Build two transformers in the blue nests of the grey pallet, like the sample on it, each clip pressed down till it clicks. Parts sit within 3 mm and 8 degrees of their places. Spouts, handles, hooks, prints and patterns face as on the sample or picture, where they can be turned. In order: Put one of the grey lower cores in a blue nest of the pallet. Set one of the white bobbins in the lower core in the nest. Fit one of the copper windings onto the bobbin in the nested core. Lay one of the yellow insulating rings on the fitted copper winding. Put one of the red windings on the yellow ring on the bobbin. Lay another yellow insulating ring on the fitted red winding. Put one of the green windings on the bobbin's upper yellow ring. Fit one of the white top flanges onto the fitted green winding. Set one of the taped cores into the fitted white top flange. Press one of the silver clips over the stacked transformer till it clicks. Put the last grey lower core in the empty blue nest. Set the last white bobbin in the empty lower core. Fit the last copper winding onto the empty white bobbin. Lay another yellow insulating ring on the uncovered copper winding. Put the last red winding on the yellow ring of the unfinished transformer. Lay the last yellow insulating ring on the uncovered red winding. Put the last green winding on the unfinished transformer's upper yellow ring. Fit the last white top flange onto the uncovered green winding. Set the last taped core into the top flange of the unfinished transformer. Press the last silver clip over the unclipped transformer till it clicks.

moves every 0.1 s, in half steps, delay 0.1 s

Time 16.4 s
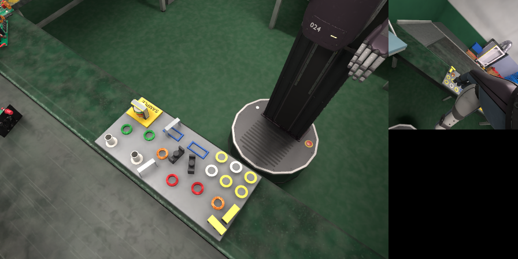C561 R612626363500600500431500428081t513490603i518589604m503590605r489590602l476588586e575547403

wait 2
Ri501500500r500491501l500498501
Rm501500500r500464495l502480506
Ri502500500m502500500r502447473l505455497
Rr502457456l506449473
Rl503469461
Rl502490471
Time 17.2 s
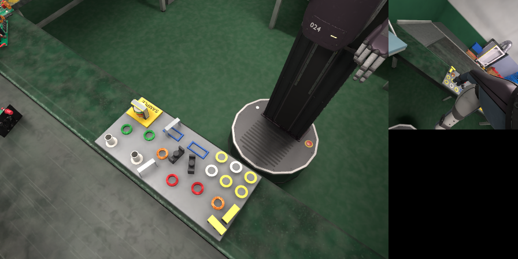C561 R612626363500600500431500428081t513490603i520589604m505590605r491536577l481542582e575547403

Rl500500486
Rr500501496
Rl500501498 B504501498
Rl500500499 B516503495
B531505490
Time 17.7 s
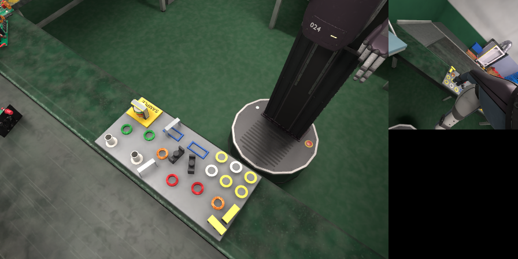C561 R612626363500600500430500428081t513489603i520589604m505590605r491534557l482533551e574547403

Rr500500499 B545507485
B554508481
B558509480
B557508480
B552508482
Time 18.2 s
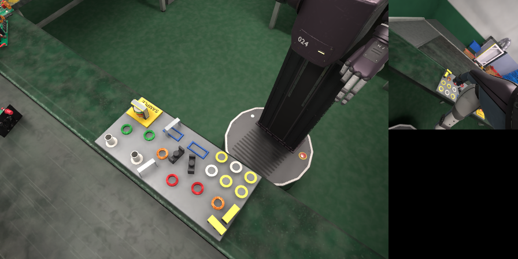C561 R594626344500600500427500432081t513489603i520589604m505590605r491534556l482532550e559547387

B541506485
B528504490
B513502495
hold
hold
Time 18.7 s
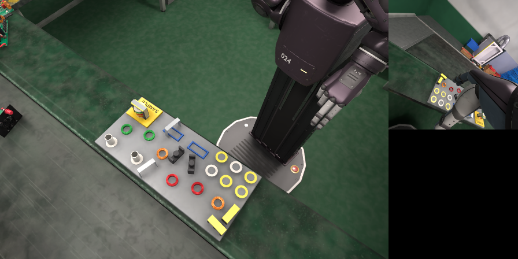C561 R578626329500600500424501436081t513489603i520589604m505590605r491534555l482532550e546547374

hold
hold
hold
hold
hold
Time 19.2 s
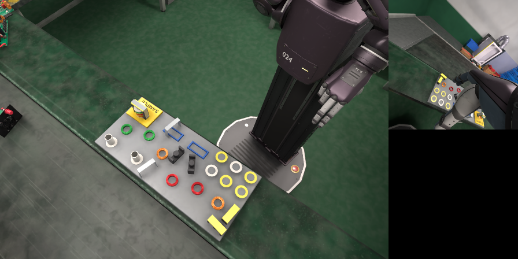C561 R579626330500600500424500435081t513489603i520589604m505590605r491534555l482532550e546547374

hold
R500504500
R500516500e500516500
R500534500e500534500
R500546500e500546500
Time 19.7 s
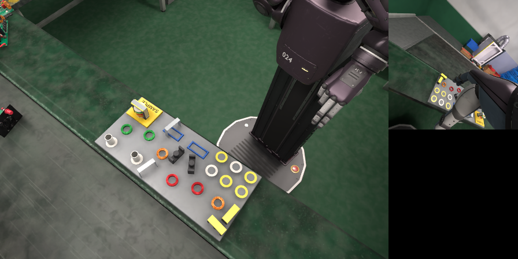C561 R579628330500600500424500435081t513489603i520589604m505590605r491534555l482532550e546548374

R500552498e502548498
R500552498e502548496
R500542500e500544500
R500526500e497534506
hold
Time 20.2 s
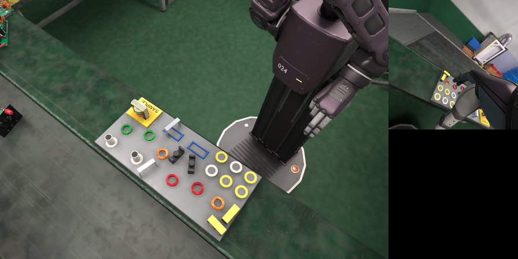C561 R579640330500600500424500435081t513489603i520589604m505590605r491534555l482532550e547560373

hold
hold
hold
hold
R486512501t500510501i500487501m500489500
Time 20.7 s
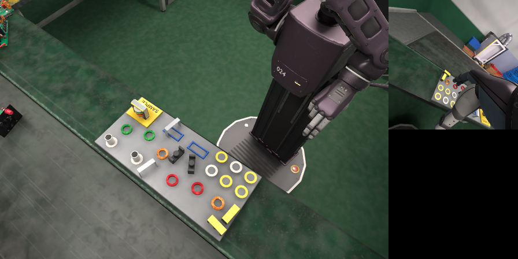C561 R579641330500600500424500436081t513489603i520589604m505590605r491534555l482532550e546562374

R468522501t500512501i500485501m500488500
R448534499500508500500t500514501i500487500m500488500
R434542498500516500500t500512500i500489500m500488500
R419552498500528500500t500512500i500488500m500488500e452528476
R411558498500536500500t500511500i500495500m500488500e434546464
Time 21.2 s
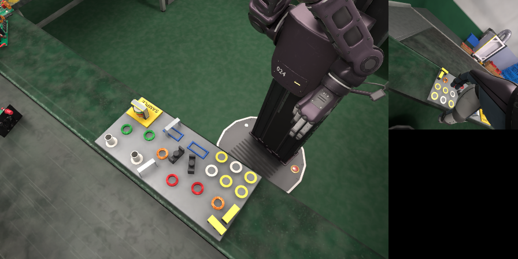C561 R569647330500600500420500440056t513505605i520572605m505575605r491534555l482532550e541564373

R407562499500540500500t500504500i500495500m500495500e418566458
R407560499500540502500t500503500m500496500e419568468
R408560501500540502500t500500499i500499500m500499500e430562479
R410558501500540502500t500507499i500497499m500495499r500500499l501501499e443550489
R410558501500540500500t500503500i500498500m500498500r501500500l501500500e449546495
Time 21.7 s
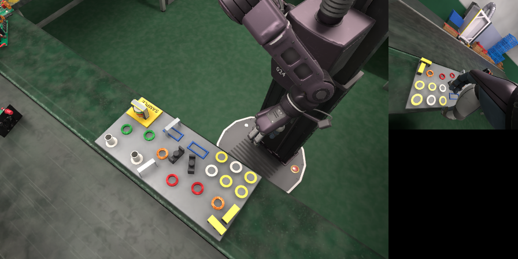C561 R545663330501600500405501470037t513514604i520563606m505563605r491534555l482532550e522579365

R409558499500540500500t500509499i500495499m500495499r500500499l501500499e450548499
R407560499498540502500t500498500i500501500m500502500r500500501l500500501e450552501
R409560499500540502500
R409560499500540502500
R412560500500540502500e474540498
